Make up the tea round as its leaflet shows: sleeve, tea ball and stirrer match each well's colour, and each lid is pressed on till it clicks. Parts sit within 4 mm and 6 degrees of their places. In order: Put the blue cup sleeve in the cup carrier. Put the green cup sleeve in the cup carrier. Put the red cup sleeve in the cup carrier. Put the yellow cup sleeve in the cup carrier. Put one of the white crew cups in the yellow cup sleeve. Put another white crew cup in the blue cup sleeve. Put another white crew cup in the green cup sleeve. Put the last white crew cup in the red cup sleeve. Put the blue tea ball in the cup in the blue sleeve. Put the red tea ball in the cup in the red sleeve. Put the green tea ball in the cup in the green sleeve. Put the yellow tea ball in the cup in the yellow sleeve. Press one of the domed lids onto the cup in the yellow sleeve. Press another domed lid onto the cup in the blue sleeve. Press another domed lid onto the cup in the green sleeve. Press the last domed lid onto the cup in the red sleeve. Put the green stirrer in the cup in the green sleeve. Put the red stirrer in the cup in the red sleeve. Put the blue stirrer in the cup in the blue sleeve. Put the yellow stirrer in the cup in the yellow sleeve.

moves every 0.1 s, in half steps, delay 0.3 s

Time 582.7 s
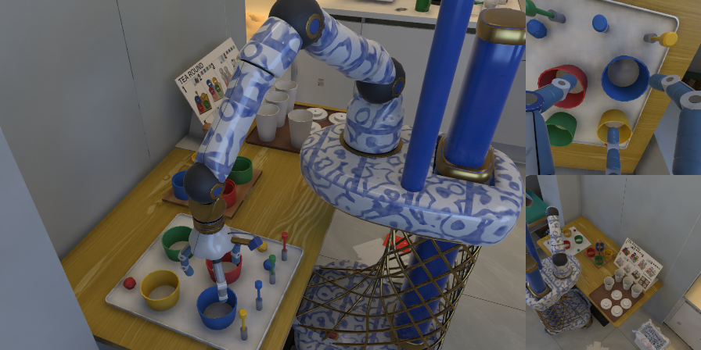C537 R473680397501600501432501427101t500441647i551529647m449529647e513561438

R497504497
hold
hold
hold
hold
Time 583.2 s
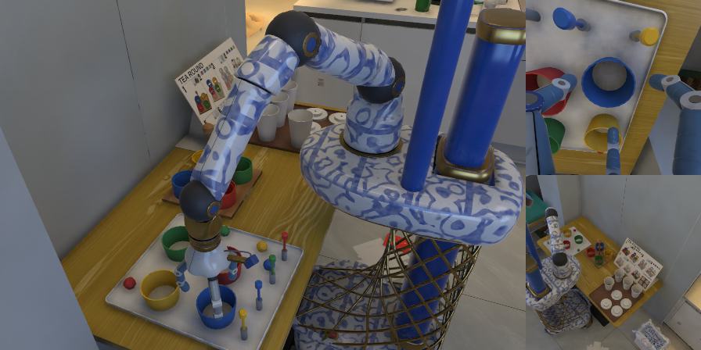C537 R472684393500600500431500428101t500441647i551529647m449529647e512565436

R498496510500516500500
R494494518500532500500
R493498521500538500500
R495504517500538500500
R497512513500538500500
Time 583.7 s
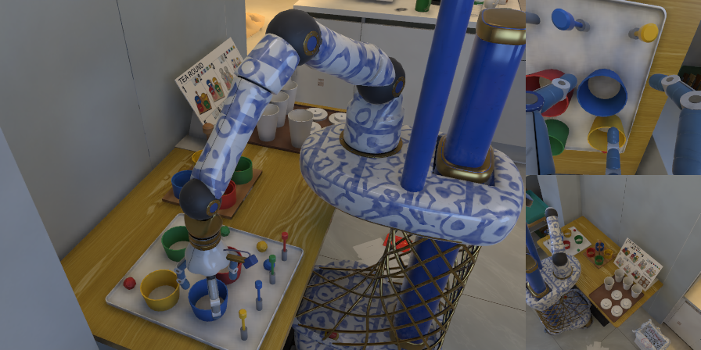C537 R471683395500600500423500436101t500441647i551529647m449529647e513564436

R498518507500536500500
R498514504500522500500
R498504501500508500500
hold
hold
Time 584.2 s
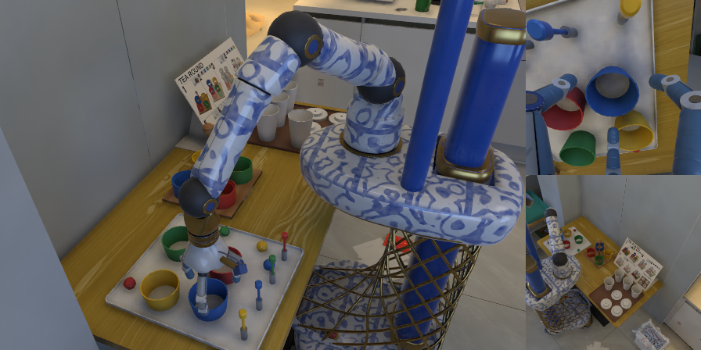C537 R470686398500600500407500463101t500441647i551529647m449529647e513565435

R495510507
R490522510
R492532509
R498536504
R500534500
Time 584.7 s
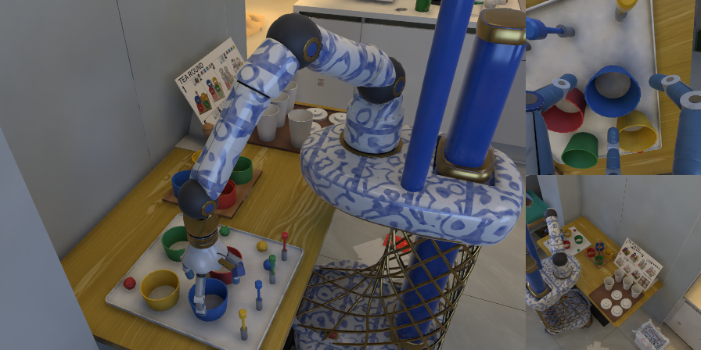C537 R469689399500600500407500464101t500441647i551529647m449529647e512567435

R500526500
R500516500
hold
hold
hold
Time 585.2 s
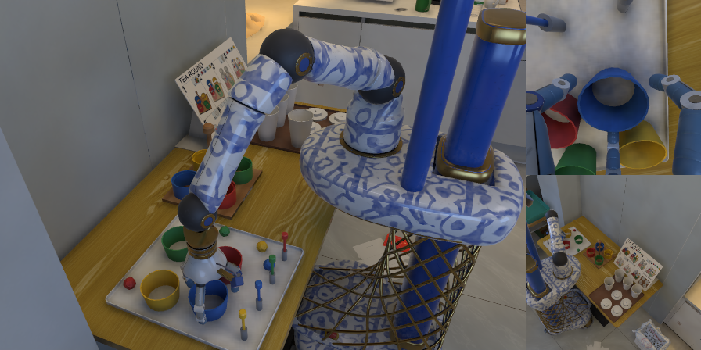C537 R469696399500600500407500464101t500441647i551529647m449529647e510572434

Rt500506500i495498500m505498500
Rt500511500i491495500m509495500
Rt500511500i490494500m510494500
Rt500508500i490494500m510494500
Ri496498500m504498500
Rt500501499
Rt500505499i493496499m507496499
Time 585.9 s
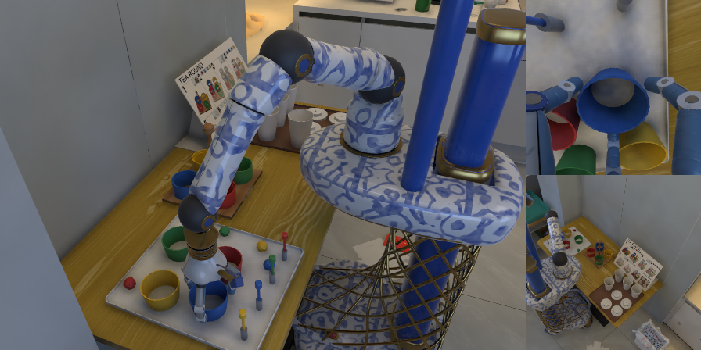C537 R469696399500600500407500464082t500451647i542524647m457524647e510572434

Rt500508499i488493498m512493498
R500490500t500508499
R500472500
R501452502500502500500
R501438502500504500500
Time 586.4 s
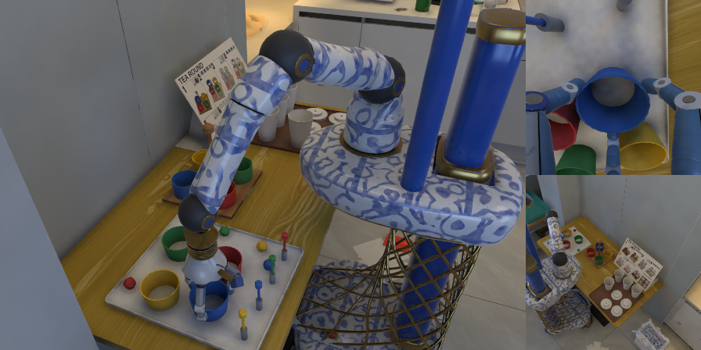C537 R469696399500600500407500464079t500452647i541523647m459523647e510571434

R499430511500508500500
R494424528500510500500
R488438556502510499500
R480464583502512499500
R473486601500514500500
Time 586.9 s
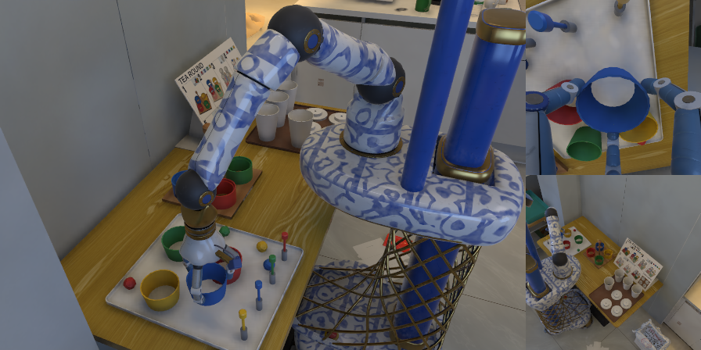C537 R468679402499600500405499468079t500452647i541523647m459523647e514559439

R473494607500514500500
R476496607502514499500
R476496607502514499500
R476496607502516499500
R476496607500516500500
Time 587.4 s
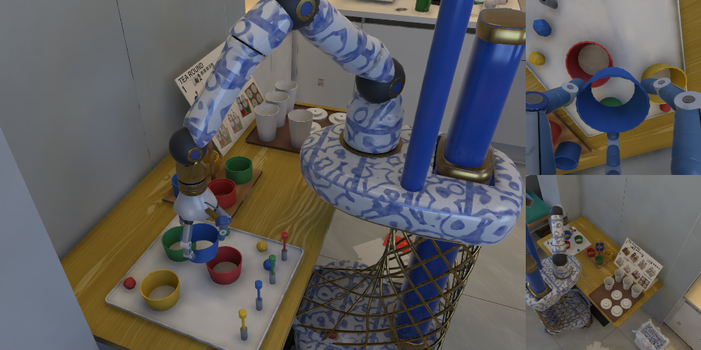C537 R462674428499600500402499480079t500452647i541523647m459523647e512552452

R476496607500516500500
R476496607502516499500
R476496607502514499500
R476496607500514500500
R476496607501514502500
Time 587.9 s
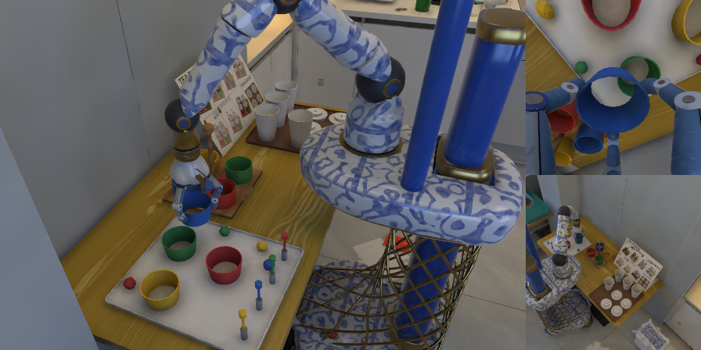C537 R455673456500600500400500495079t500452647i541523647m459523647e508549467

R476494607503514500500
R475494603502512499500e487510541
R477496596500512500500
R481502585500510500500
R485506571501508502500
